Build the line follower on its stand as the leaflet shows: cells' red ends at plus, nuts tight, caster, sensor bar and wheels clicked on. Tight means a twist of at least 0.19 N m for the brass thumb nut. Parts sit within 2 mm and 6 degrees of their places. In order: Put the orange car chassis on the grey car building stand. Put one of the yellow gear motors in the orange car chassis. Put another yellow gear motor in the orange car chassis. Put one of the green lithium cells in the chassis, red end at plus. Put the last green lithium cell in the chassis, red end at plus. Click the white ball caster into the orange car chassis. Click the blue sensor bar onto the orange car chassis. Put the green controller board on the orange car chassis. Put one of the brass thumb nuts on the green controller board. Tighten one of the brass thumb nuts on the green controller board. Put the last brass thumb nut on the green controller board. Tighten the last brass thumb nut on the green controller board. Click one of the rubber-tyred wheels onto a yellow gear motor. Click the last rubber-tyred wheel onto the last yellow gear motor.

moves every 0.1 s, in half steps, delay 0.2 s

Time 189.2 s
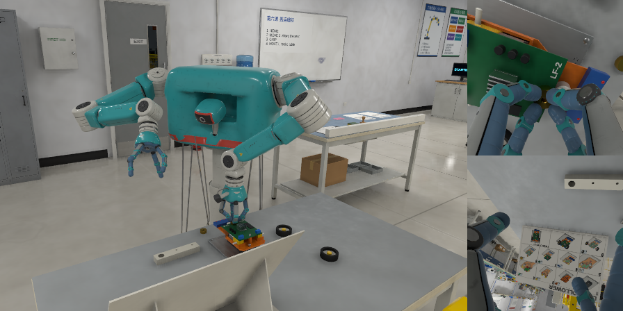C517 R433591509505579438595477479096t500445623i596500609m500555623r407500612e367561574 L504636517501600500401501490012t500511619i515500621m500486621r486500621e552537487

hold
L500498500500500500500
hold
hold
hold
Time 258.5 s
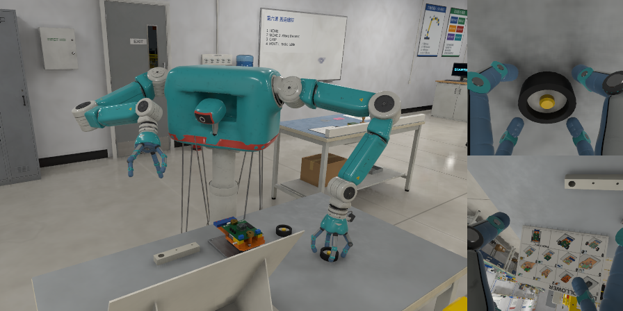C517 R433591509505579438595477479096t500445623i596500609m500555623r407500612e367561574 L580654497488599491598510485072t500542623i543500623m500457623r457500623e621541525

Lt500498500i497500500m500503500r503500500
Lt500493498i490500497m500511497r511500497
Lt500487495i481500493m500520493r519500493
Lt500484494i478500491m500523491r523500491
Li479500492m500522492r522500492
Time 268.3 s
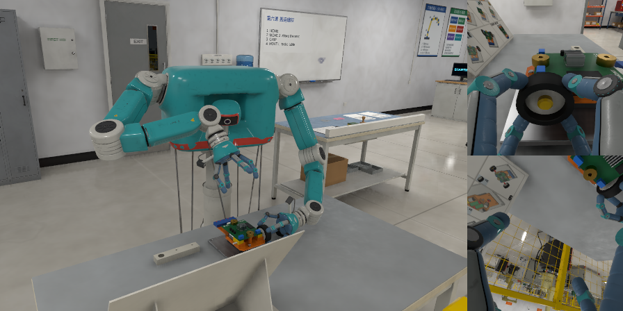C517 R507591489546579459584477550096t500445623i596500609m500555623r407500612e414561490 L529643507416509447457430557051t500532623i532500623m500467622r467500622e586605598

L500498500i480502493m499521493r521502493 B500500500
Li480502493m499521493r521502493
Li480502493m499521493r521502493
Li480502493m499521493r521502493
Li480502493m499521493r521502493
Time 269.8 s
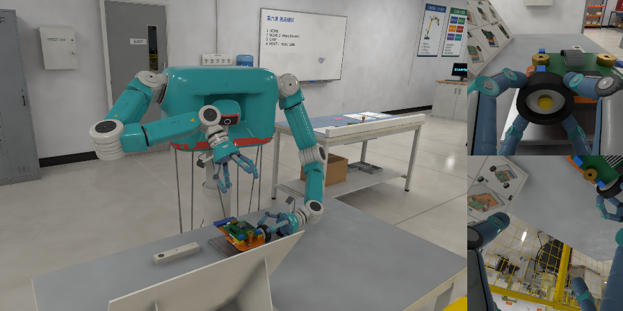C517 R507591489546579459584477550096t500445623i596500609m500555623r407500612e414561490 L529643507416509447457430557055t500535623i534500623m500466623r465500623e586605598

hold
hold
hold
hold
Li501500500m500499500
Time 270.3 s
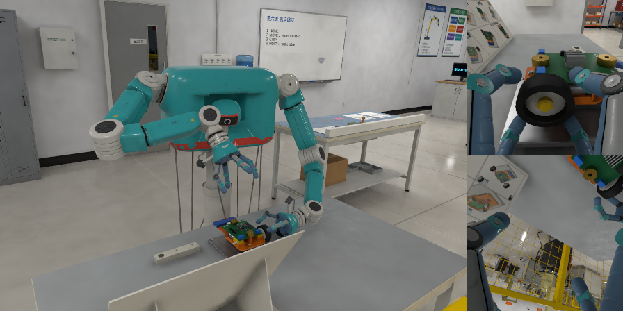C517 R507591489546579459584477550096t500445623i596500609m500555623r407500612e414561490 L529643506416509447457430557069t500541623i541500623m500459623r459500623e586605598

hold
L503496505
L512496510
L526494517499500496500
L537490523496500491500
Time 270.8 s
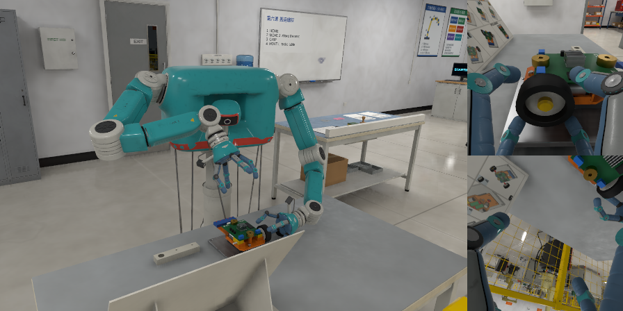C517 R506591489546579459584477550096t500445623i596500609m500555623r407500612e414561490 L529643507416509447457430557070t500542623i542500623m500458623r458500623e586605599

L545488521491498477500
L546484513486496460500
L542480506480498441500
L538478496475500428500e594428489
L529480494479502437500
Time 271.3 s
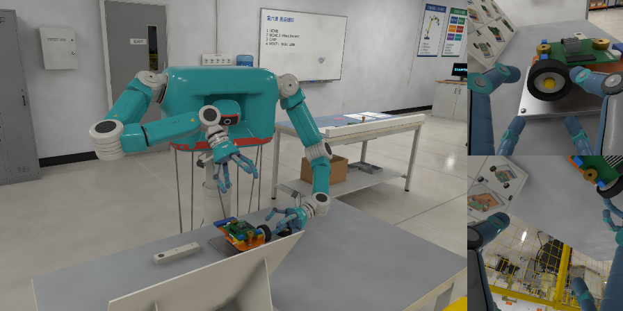C517 R507591489546579459584477550096t500445623i596500609m500555623r407500612e414561490 L541640511422528444438452562070t500542623i542500623m500458623r458500623e600598606

L518484496486502460500
L510488498492502473500
L508490500495502476500e533446461
L510490500494502479500e521460473
L506492501494502481500e506492499
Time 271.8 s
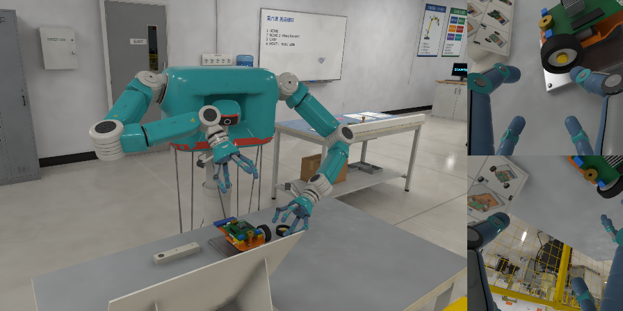C517 R506591489546579459584477550096t500445623i596500609m500555623r407500612e414561490 L546638510436548440427486567070t500542623i542500623m500458623r458500623e616580597

L506490499494502479500e494518520
L510492500494504473500e486532530
L520486496490510451500e484528524
L531482494485514429500e489516508
L541478490483520416500
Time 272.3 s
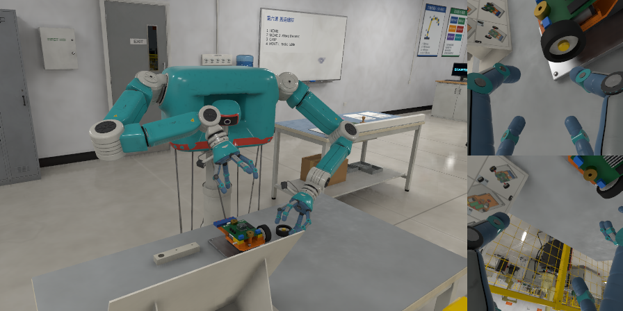C517 R507591489546579459584477550096t500445623i596500609m500555623r407500612e414561490 L549637510446558439429507570070t500542623i542500623m500458623r458500623e615583601

L545476489484528413500
L549476488488536413500
L551478488492542412500
L549480488496542419500
L541482492500538429500e511452453
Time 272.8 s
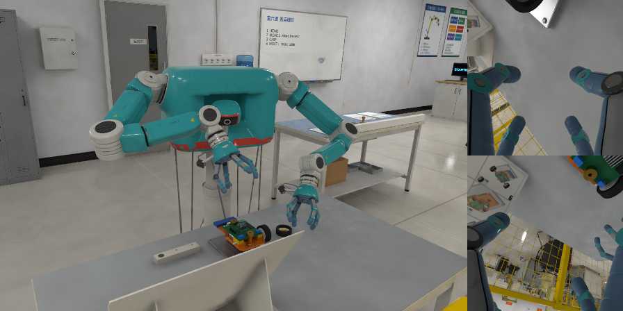C517 R507591489546579459584477550096t500445623i596500609m500555623r407500612e414561490 L563632506488577438484560578070t500542623i542500623m500458623r458500623e617577592

L530486496503528446500
L520488496503518467500
L510494500503508483500
hold
L498498502500500500500
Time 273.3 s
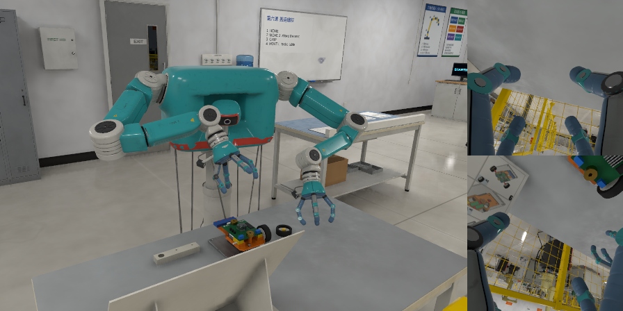C517 R506591489546579459584477550096t500445623i596500609m500555623r407500612e414561490 L571629504508579439528557577070t500542623i542500623m500458623r458500623e619569584

hold
B500500501
B500500508
B500500523
B500500540
R501496504 L501496504 B500501553
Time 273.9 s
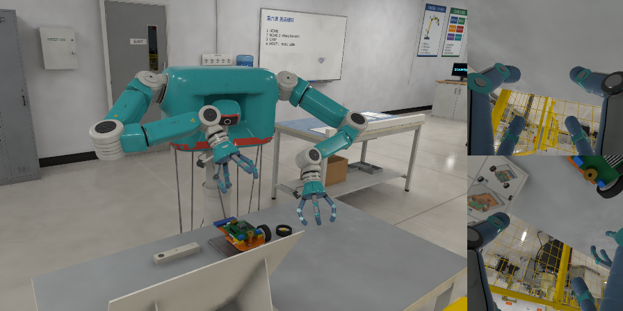C517 R509591489547579460582477552096t500445623i596500609m500555623r407500612e416561488 L573629506510579439527557578070t500542623i542500623m500458623r458500623e619569587

R502498502 B500503561
R502498500 L502498502 B500504568
L500498502 B500506569
R500496502 B500508565
B500511558
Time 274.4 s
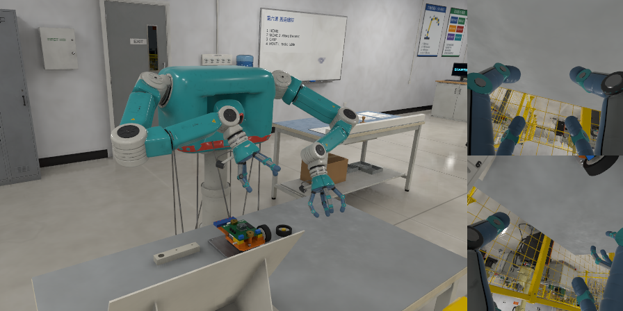C517 R529591495554579470570477567096t500445623i596500609m500555623r407500612e441561474 L588629525522579443510557582070t500542623i542500623m500458623r458500623e616569617

B500513547
B500515533
B500516517
R496496501 L498496498
hold
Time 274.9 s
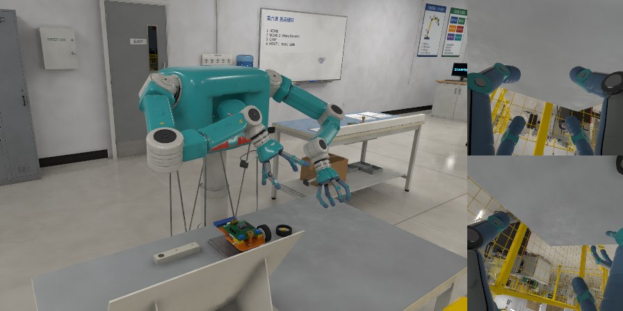C517 R544591502558579480558477579096t500445623i596500609m500555623r407500612e458561468 L597629542531579447496557582070t500542623i542500623m500458623r458500623e610569634

hold
hold
hold
hold
hold
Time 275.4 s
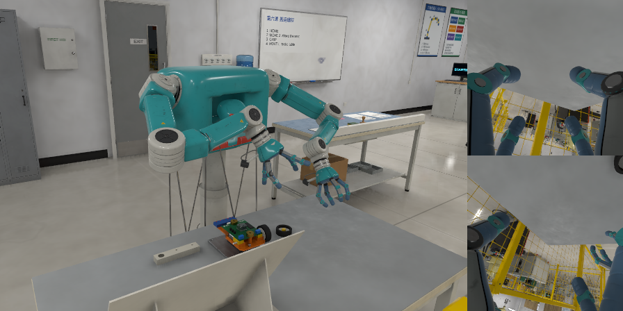C517 R544591503559579480557477579096t500445623i596500609m500555623r407500612e458561468 L597629542532579447496557582070t500542623i542500623m500458623r458500623e609569635

hold
R498498500
R500498500 B500500500
R499504506502502502500
R500514518507506503500
